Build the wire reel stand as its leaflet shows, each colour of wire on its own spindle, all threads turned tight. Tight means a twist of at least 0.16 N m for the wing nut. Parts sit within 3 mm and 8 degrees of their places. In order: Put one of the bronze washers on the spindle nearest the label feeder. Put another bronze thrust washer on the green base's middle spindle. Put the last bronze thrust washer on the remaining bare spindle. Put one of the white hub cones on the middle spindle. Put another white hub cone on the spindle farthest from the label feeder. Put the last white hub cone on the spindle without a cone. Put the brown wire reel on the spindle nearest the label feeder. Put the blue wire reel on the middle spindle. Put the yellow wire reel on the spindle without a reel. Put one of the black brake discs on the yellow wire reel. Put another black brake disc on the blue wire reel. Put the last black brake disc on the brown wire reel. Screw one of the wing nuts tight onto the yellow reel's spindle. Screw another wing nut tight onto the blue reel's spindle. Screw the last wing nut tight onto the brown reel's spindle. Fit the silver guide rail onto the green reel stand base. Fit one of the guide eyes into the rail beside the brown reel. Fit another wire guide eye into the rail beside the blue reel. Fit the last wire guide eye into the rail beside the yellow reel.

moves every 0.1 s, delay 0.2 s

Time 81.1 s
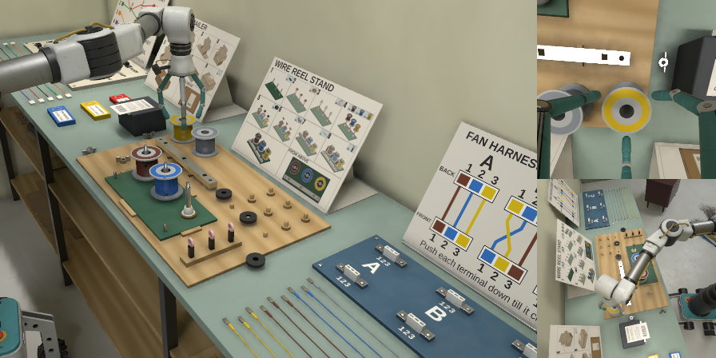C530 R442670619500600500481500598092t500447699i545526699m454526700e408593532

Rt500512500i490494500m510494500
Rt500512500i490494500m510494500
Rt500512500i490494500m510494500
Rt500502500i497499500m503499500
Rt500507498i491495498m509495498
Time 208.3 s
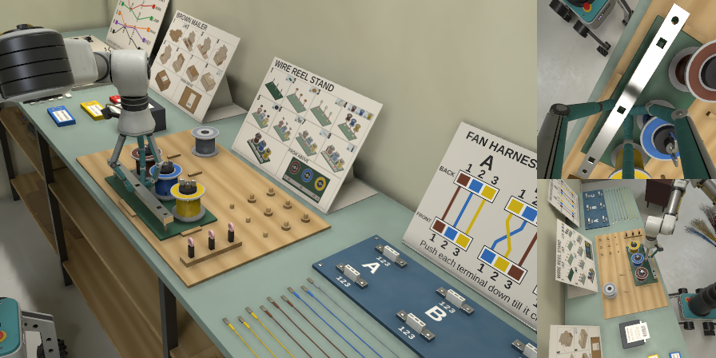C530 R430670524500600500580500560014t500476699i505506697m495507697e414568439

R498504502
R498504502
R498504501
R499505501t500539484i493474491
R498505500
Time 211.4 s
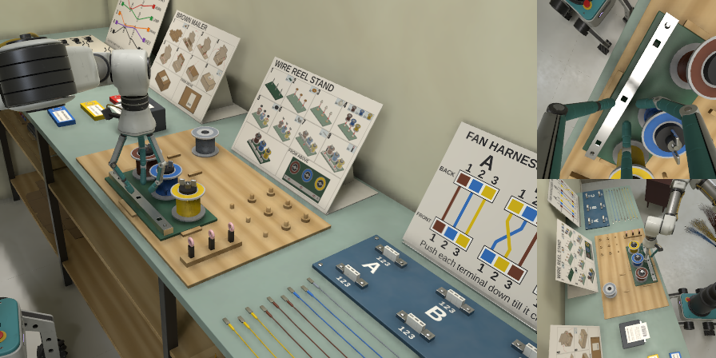C530 R432668522501600498581500559033t500475699i519511699m481511699e414570437

R539491439500500500500t500509497i486492496m514492496e479519457
R540498437500499500500t500502500i499499500m502499500e480521461
R541500437t500506499i494496498m507496498e481521465
R541501437500499500500t500495502i507504503m492505503e484527469
R540501439i505503502m494504502e486528473
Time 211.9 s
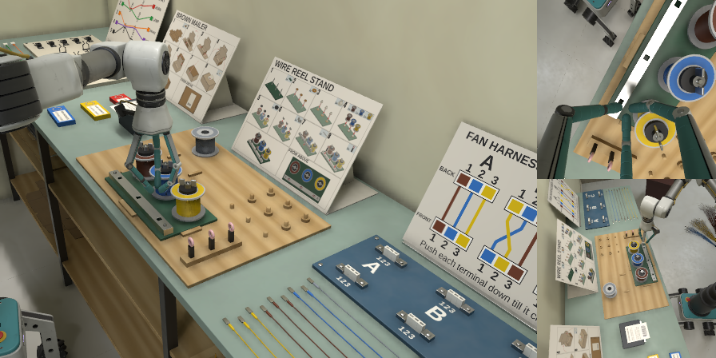C530 R446660502501600499581500559010t500486698i509505697m492505697e406574421

R538501440500500500500m493504502e488525478
R533501447e489517483
R526500458
R517499472
R509499485
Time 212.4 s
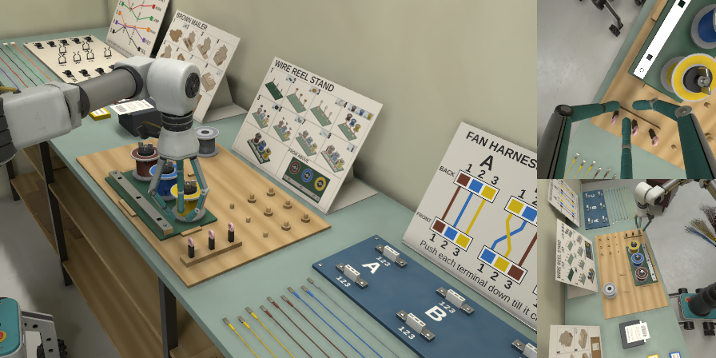C530 R462661479500600500580500560024t500481699i516509700m484509700e400583410

hold
hold
hold
hold
hold
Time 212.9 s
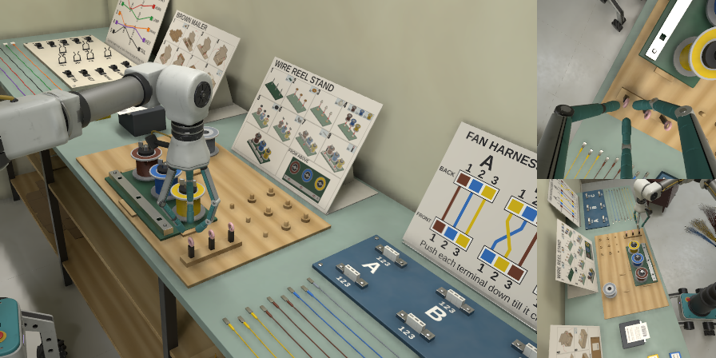C530 R467661472500600500580500560024t500481699i516509700m484509700e399584409

R499505501501499500500
R499512501501498500500
R499519501
R499523500
R499521500500499500500
R499517501t500503500i497499500m503498500
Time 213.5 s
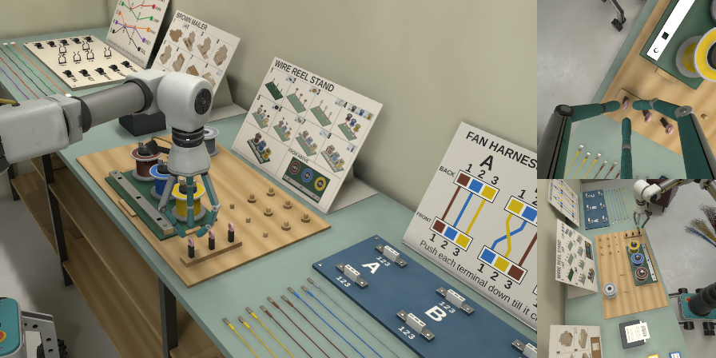C530 R467665472500600500579500561024t500481699i516509700m484509700e399585409

R499511501t500505500i495498500m505497500
Rt500505500
R499502501t500505500i496497500m505497500
R498500500t500505500i496497500m505497500
Rt500505500i496497500m505497500
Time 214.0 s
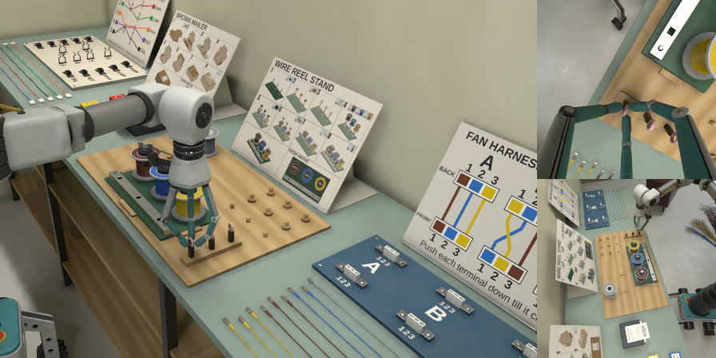C530 R467671472500600501579500561014t500487699i511507700m489506700e400587409

Rt500505500i495498500m505497500
Rt500502499i498499499m502498499
Rt500507497i491494496m509494496
Rt500513494i484490492m516490491
Rt500517493i481488490m520488490
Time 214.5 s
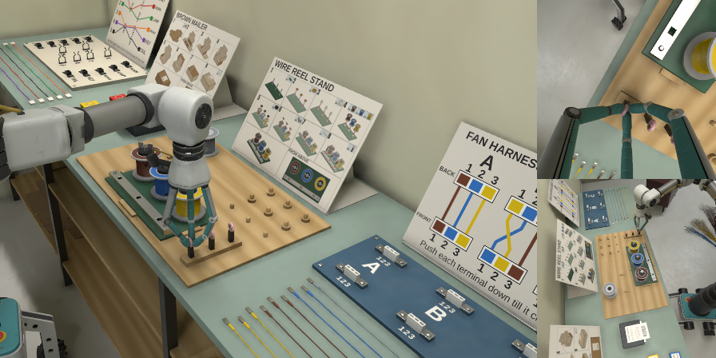C530 R467671472500600501579500561004t500491700i507505700m494504700e400587409

R499497501
R498489501
R497480502
R490472513
R481470526e502488505
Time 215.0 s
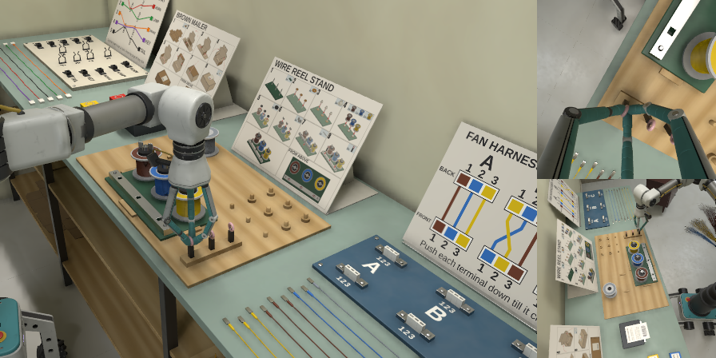C530 R467670472500600501579500561000t500493698i505504698m497504698e400587409

R471476541e505485509
R463485552e509484514
R459493557e512487517
R457497560500501501500e514487520
R456498561e516486524
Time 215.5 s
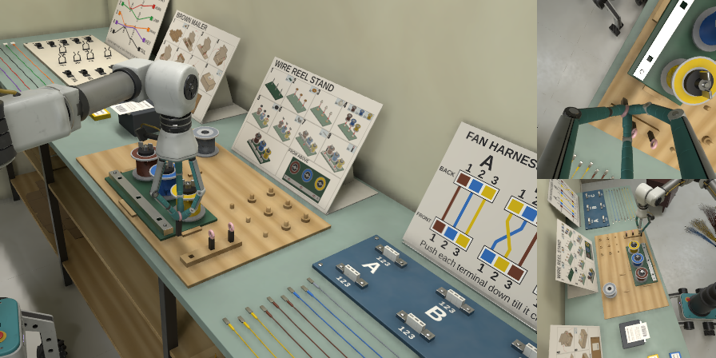C530 R458662484500600500579500561000t500494698i505504698m497503698e401583411

R456498561e517485527
R455498561e518484531
R455498561e519483536
R456498561e519483539
R456498561501501500500e519484543
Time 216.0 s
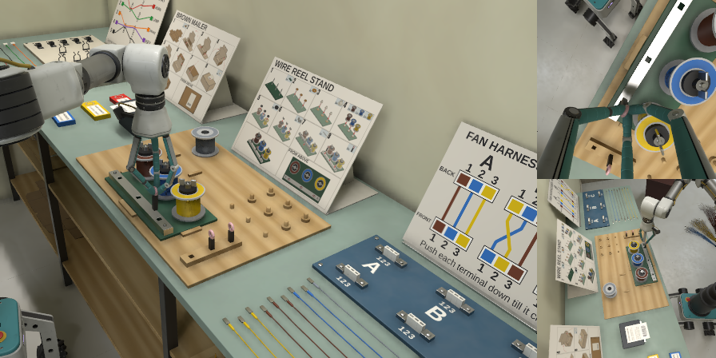C530 R441661507500600500579500561000t500494698i505504698m497503698e407576421

R456498561e518484546
R456498560e517485549
R458498559e515484552
R460499555500500500500e513486550
R467499545
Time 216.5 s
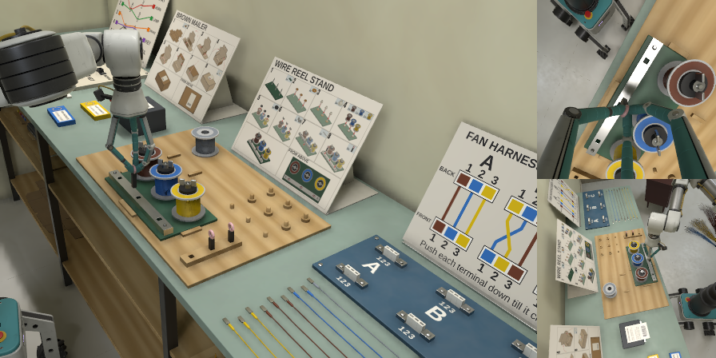C530 R425661530500600500580500560000t500494698i505504698m497503698e414569439

R475499533
R484498520
hold
R496499504501500500500
hold
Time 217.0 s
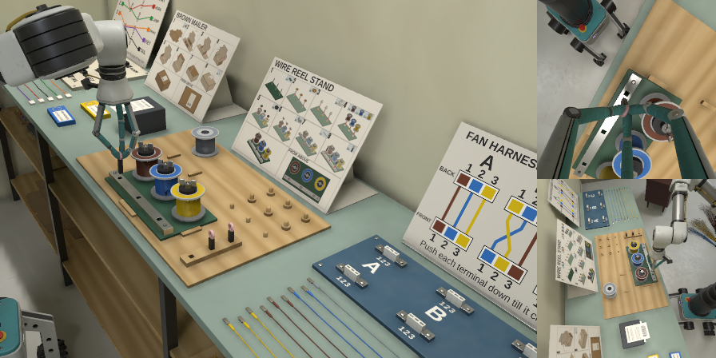C530 R414661544500600500580500560000t500494698i505504698m497503698e417564456

hold
hold
hold
R497500501501500498500
R495502501502500497500
R494504502502500496500
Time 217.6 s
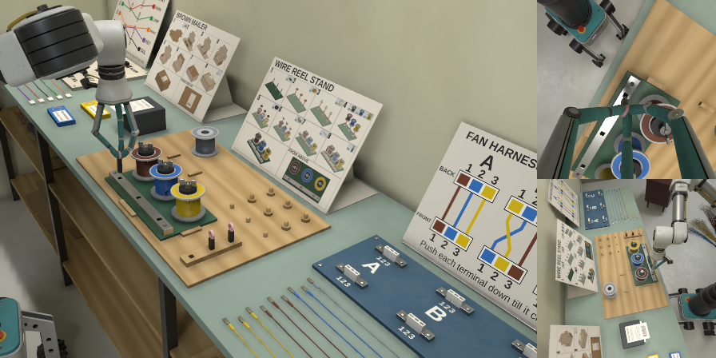C530 R414661545500600500580500560000t500494698i505504698m497503698e418564456

R494505502502500496500
R495506502502500497500
R497507501
R498507501
R498507501
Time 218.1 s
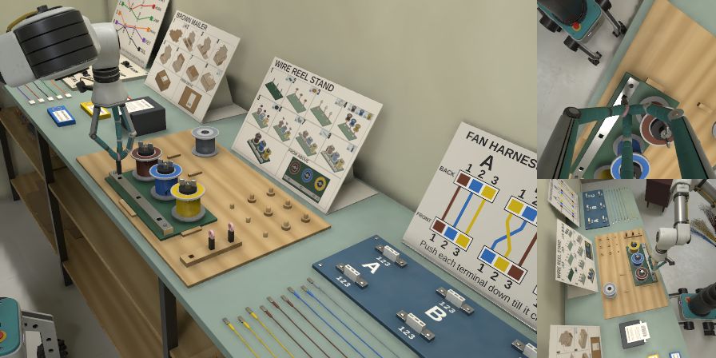C530 R412663545504600503580495560000t500494698i505504698m497503698e418564456

R498507501
R498507500
R499507500
R499507500
R499507501
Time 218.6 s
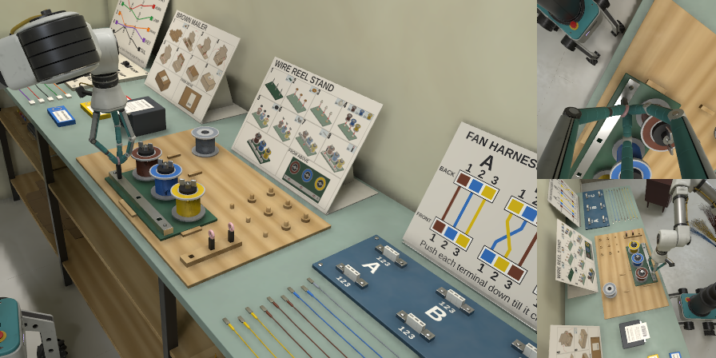C530 R412666545505600504580494560000t500494698i505504698m497503698e418566456

R499507501t500511496i486491494m513491494
R499505501t500504499i495497498m505497498
R499503500t500499500i501500500m499500500
Rt500499500i501500500m499501500
Rt500499500i501500500m498501500
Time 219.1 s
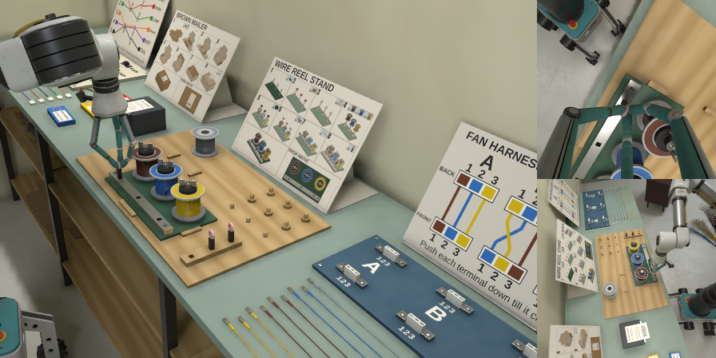C530 R412669545505600504580494560000t500493698i505505699m497503699e419568456

Rt500498500i502501500m498501500
Rt500494500i505502500m494503500
Rt500490500i508503500m491504500
Rm492503500
Rt500497501m495502501
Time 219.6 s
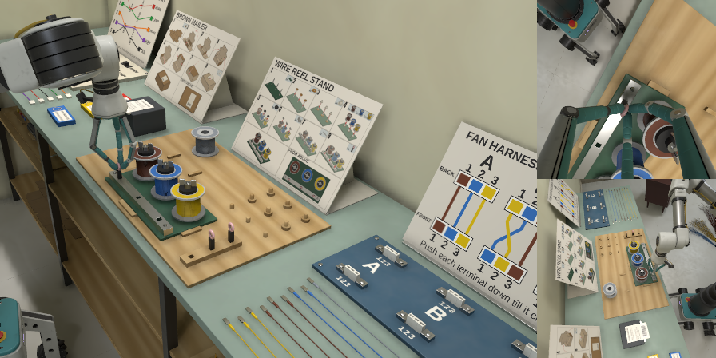C530 R412669545505600504580494560008t500489698i509506699m493506699e419568456

R499498501
R499489501i501501500
R500479499m499500500e494489493
R510470488
R522468475499500500500
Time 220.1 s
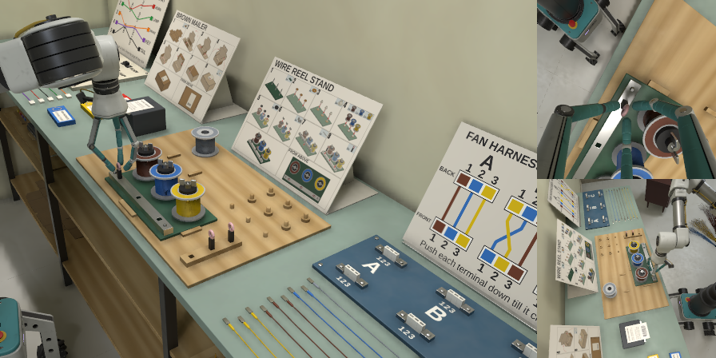C530 R412669545505600504580494560023t500482699i515509699m485509700e419568456

R535474462
R544482452499501501500
R549487447e484514448
R550490444499500501500e483514452
R551490443498500501500
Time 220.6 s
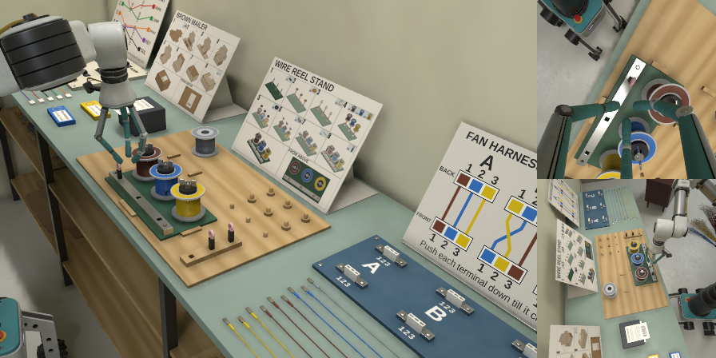C530 R422659536505600503580494560024t500482700i516509699m484509700e415566444

R551491444
R551491444498500501500
R551491443e487515471
R551491443e488512476
R551491443498500500500
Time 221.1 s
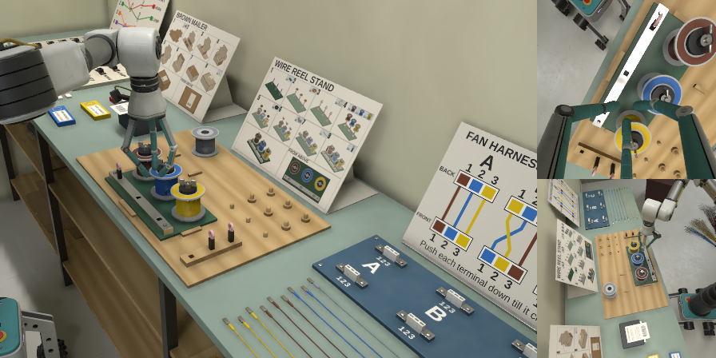C530 R442656515503600503580496560024t500482700i516509699m484509700e409572427

R551492443498500501500
R551495444
R548505448e499510494
R543516453
R532523464499500500500
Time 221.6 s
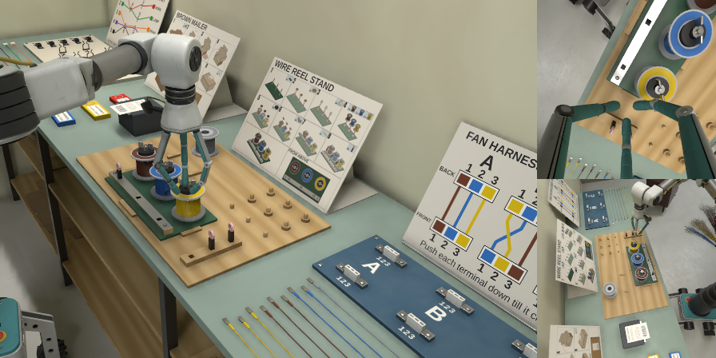C530 R463653493501600501580499560024t500482700i516509699m484509700e406576419

R521523475
R511516487
hold
R501502499499501499500
R499500500
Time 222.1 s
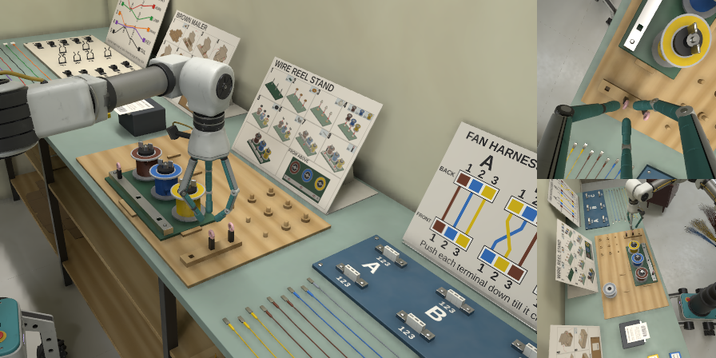C530 R476660480500600501580500560024t500482700i516509699m484509700e406580418

hold
hold
R499506501500499500500
R500512501
R500520501
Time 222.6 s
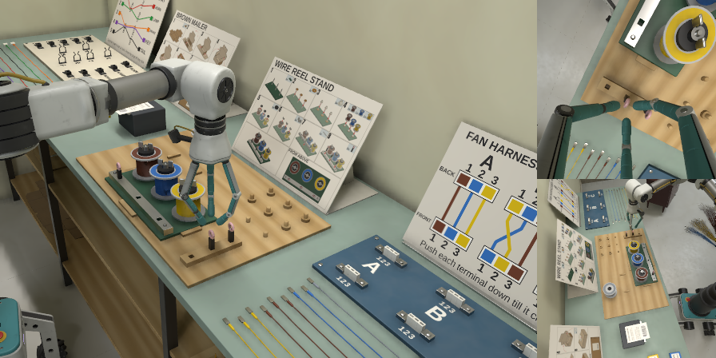C530 R476661479500600500581500559024t500482700i516509699m484509700e407581419

R500522501500499500500
R499521501
R498517501t500503500i499499500m503498500
R498511501t500505500i497498500m505497500
Rt500505500
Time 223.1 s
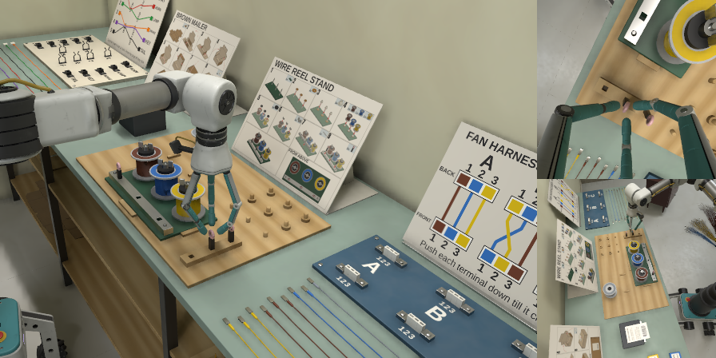C530 R477668479500600500580500560024t500482700i516509699m484509700e408583419

R499502500t500505500i497498501m505497500
Rt500505500i497498501m505497500
R499499500t500505500i496498500m505497500
Rt500505500i495497500m505497500
Rt500499500i495497500m500500499
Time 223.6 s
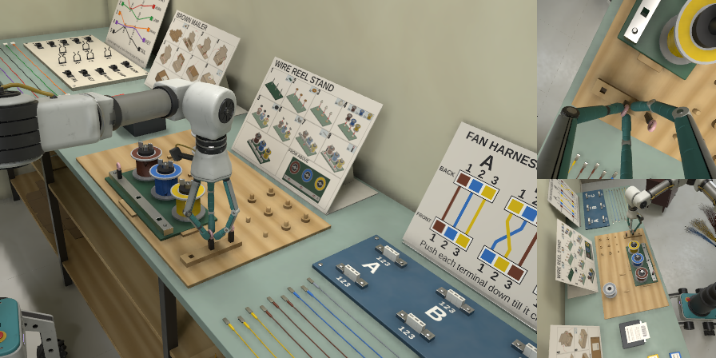C530 R477671479500600500580500560010t500490700i512507700m491505700e408584419

Rt500499500i499499500
Rt500508497i493496497m509494496
Rt500516494i487492493m517489493
R498497501t500520492i482488490m521486490
R498488501t500517493i482488491m519487491
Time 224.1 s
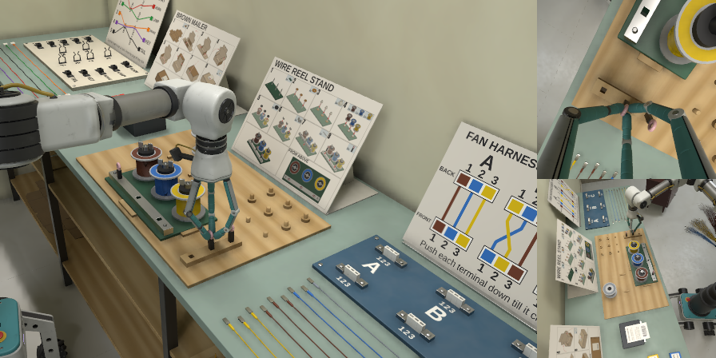C530 R477671479500600500580500560005t500491700i507505700m493505699e408584419

R497476502e498490501
R490462508
R481453517
R467456531
R456465542
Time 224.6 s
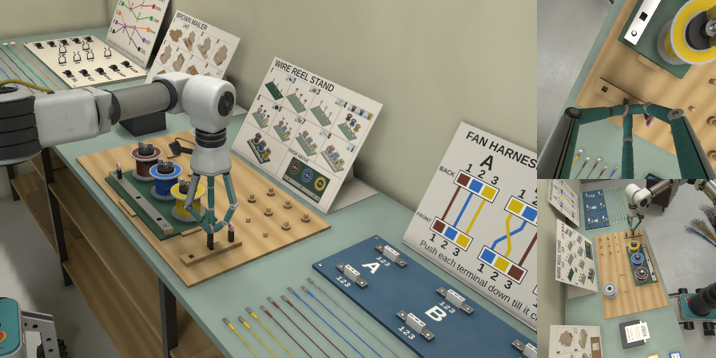C530 R476666480500600500580500560000t500494698i505504698m497504698e407582419

R448474549e500484507
R445479552
R444481553
R443484553
R443490553e506482519
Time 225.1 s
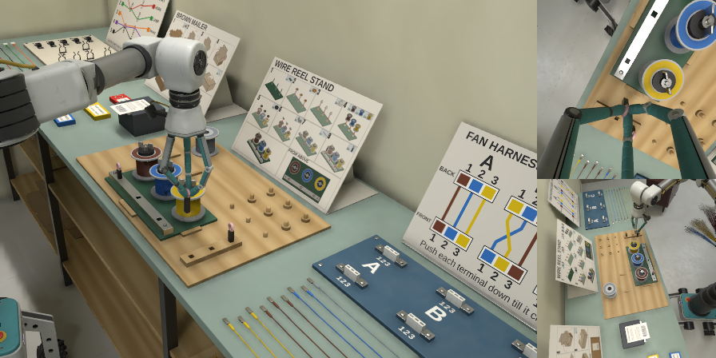C530 R461653494501600500580500560000t500494698i505504698m497504699e406576420

R444499553
R448514549
R454527543
R466532532
R476529521501501501500
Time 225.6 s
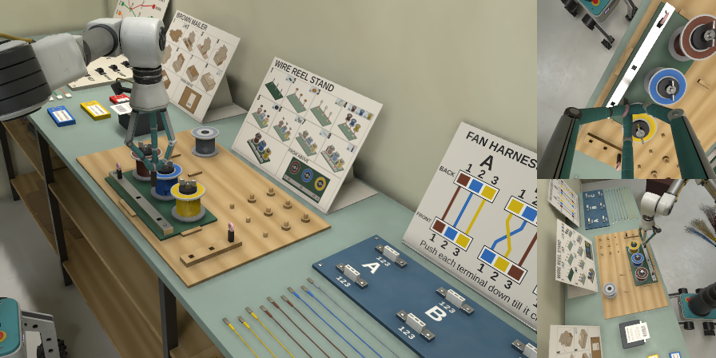C530 R439651514501600499580500560000t500494698i505504698m497504699e409569428

R486518512
hold
hold
R498500501
hold
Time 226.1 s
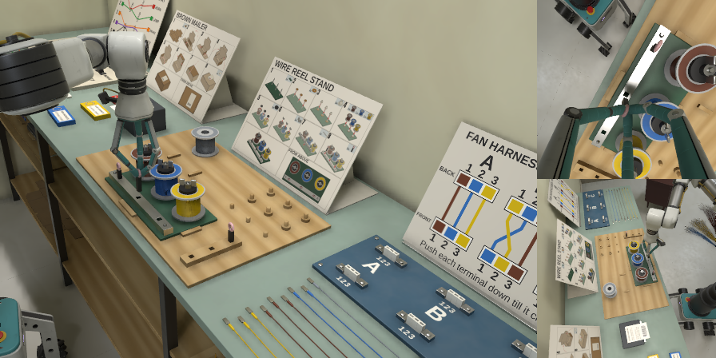C530 R430661522500600500580500560000t500494698i505504698m497504699e413570434

hold
R498500501500501499500
R496502501501503498500
R495504502501505497500
R495505502501506497500
R495506502501506498500
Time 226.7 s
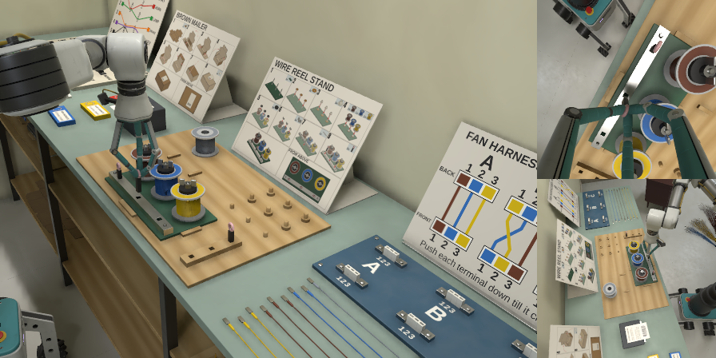C530 R430661523501600500581499559000t500494698i505504698m497504699e413571434

R496506501e500502500
R497507501e500501500
R498506500500501499500e500501500
R499507500
R499507500
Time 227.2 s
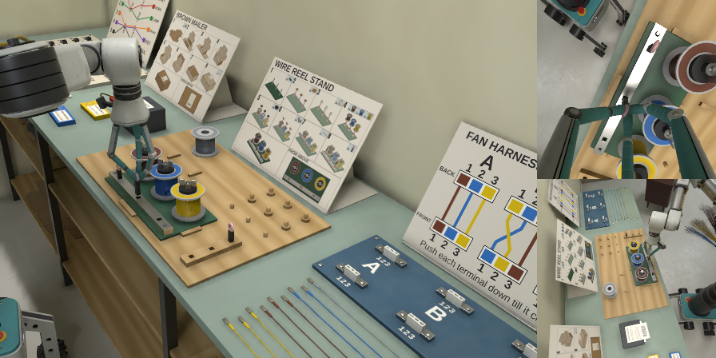C530 R429664523503600501584497553000t500494698i505504698m497504699e413571434

R499507500
R499507501
R499507501
R498507501
R498506501t500508497i491494496m509493496
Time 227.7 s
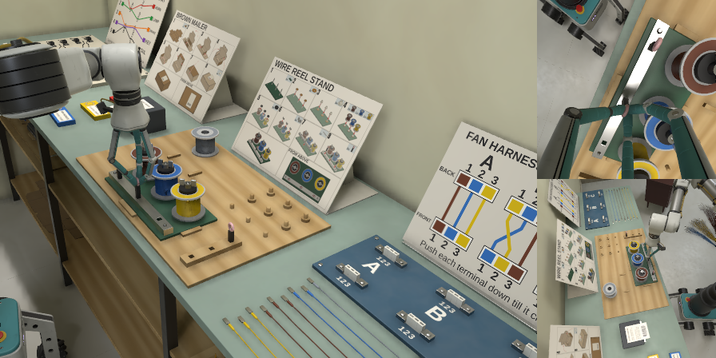C530 R429667523504600501585496553000t500494698i505504698m497504699e413572434

Rt500500499i500500501m500500501
R499502500t500499500i501500500m499500500
Rt500499500i501500500m499501500
Rt500499500i501501499m498501499
Rt500498500i502501500m498501500
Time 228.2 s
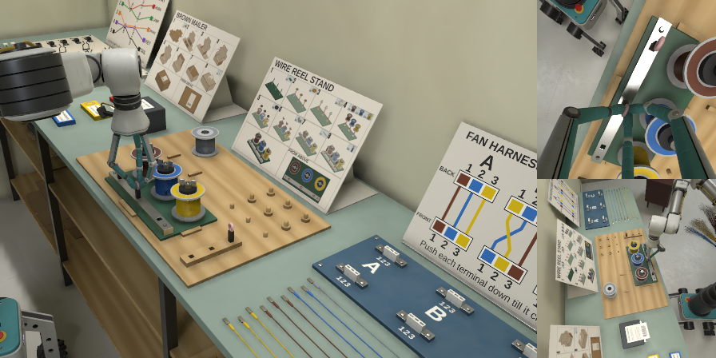C530 R429669523504600501585496553002t500492698i507505700m496505699e414573434

Rt500490500i508504500m490504500
Rt500488500i508504500m488504500
Rt500493500i506502500m491503500
Rt500499501m497501501
R499493501t500502501
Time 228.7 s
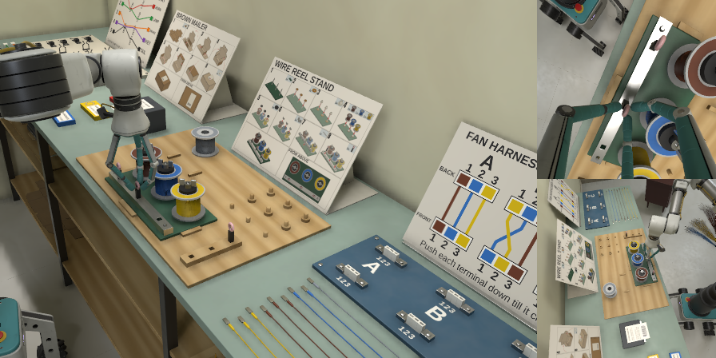C530 R429670523504600501585496553020t500482699i514509699m487509699e414573434

R499485501m500499500
R503472498
R509460494
R522457486500499500500e488490486
R536463476499498501500e488494483
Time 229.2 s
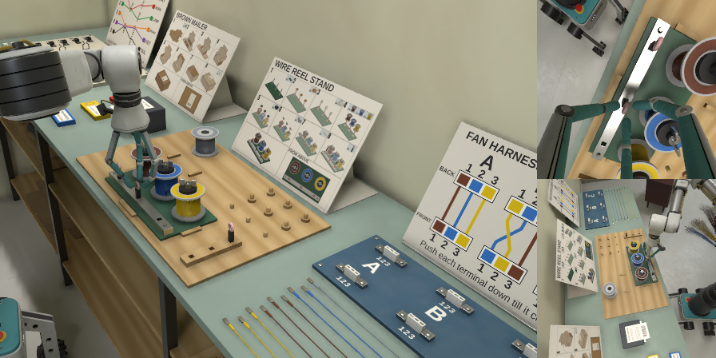C530 R429666523504600501585496553024t500482700i516509699m484509699e413572434

R548473468
R555480464499498501500
R558484462499498501500
R558485461499498501500
R558487461499498501500e499506495
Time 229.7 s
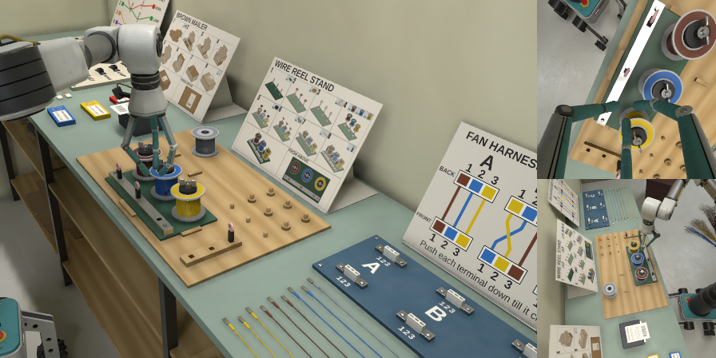C530 R443654514503600501584497555024t500482700i516509699m484509699e409570428

R559488461499498500500e502505500
R559493461499498500500e504504504
R558501462499498500500e508508508
R554513464499497500500e510510510
R547525469
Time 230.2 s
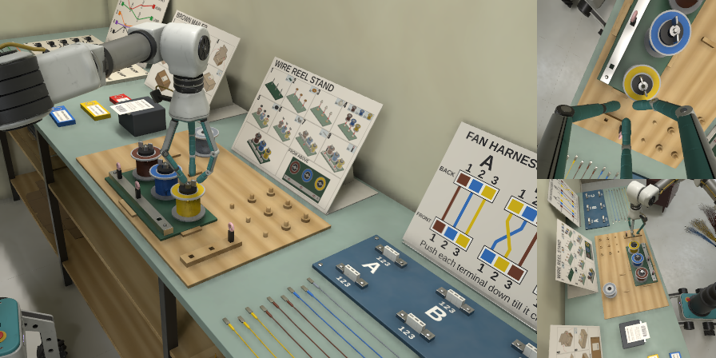C530 R466649500501600501582499557024t500482700i516509699m484509699e409573426

R537530475
R526529482499499499500
R516522489
hold
hold
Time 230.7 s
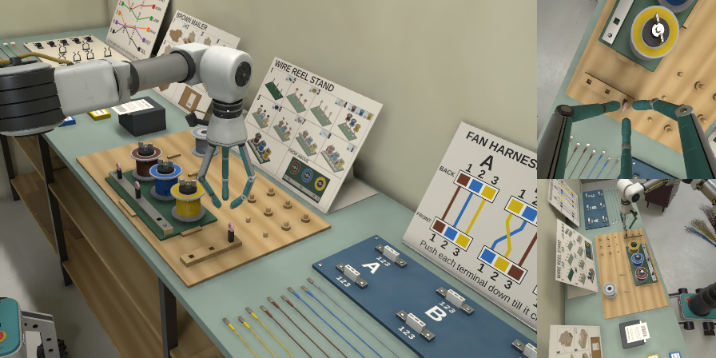C530 R484658488500600500581500559024t500482700i516509699m484509699e413577430

hold
hold
hold
R498506501500499500500
R499513500
R499520500
